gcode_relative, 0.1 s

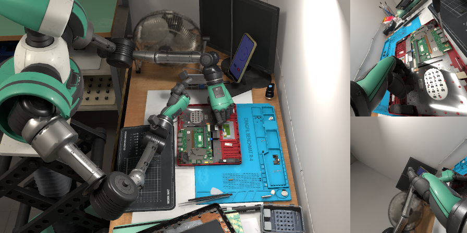R 403 104 217, -18 92 35, 98 15 13, 0, tips 54 100 77, 22 46 56, 6 44 53, -12 42 46, -29 40 44. L 547 111 9, 1 -1 -100, -26 96 -2, 1, tips 18 -35 107, 18 -59 108, 6 -43 74, -10 -40 66, -22 -39 60. Base. Camera 439 -1183 1246, -2 73 -68, 100 -3 -6

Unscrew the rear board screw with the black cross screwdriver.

T1 G91 G1 X1.4 Y-0.2 Z0.6 A0.1 B-0.1 C-1.9 S0.0
T2 G91 G1 X0.0 Y0.0 Z0.0 A0.0 B0.0 C0.0 S1.4
